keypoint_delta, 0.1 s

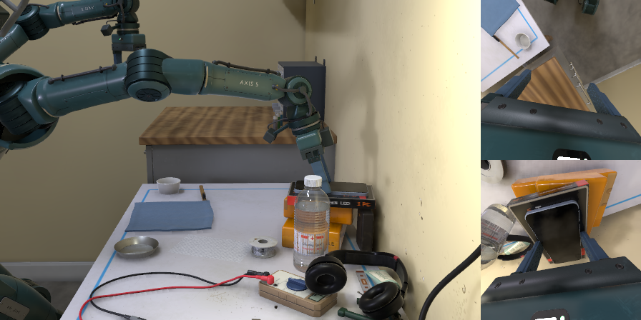R 182 326 1084, 34 94 -7, 16 1 99, 73. L -326 139 1567, 0 100 0, -71 0 70, 110. Camera 456, 0 25 97, 100 1 0

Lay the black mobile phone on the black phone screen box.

R500500500498500485502500515 L500500500
